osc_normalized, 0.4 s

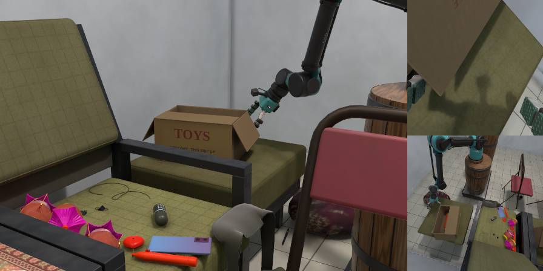R 938 -355 84, 63 9 -77, 47 -83 29, 116. Camera 146 1265 580, 50 -81 -29, -85 -53 -1

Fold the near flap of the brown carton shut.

[0.118, -0.115, -0.018, 0.001, -0.014, 0.001, -1.00]
